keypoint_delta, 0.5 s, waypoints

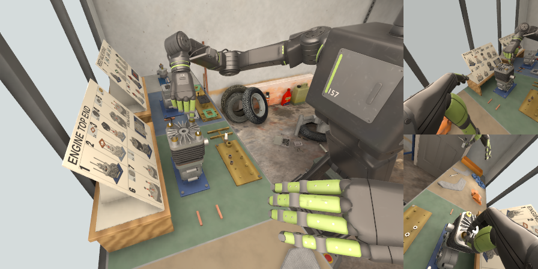R -53 358 521, 1 100 -5, 14 -5 -99, 1, tips 17 35 124, 17 58 125, 7 45 62, -10 43 56, -22 42 51. L 164 265 145, -19 86 47, 96 27 -10, 96, tips 8 30 114, 22 -117 119, 4 -118 124, -14 -119 117, -38 -123 85. Base. Camera 623, -3 65 76, 100 4 0

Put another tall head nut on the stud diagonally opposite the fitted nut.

R502501499502500497490501506t501515495i502486494m500500500r500500500l500500500 L500500500t500500500i500500500r500500500l500499500 B500500500
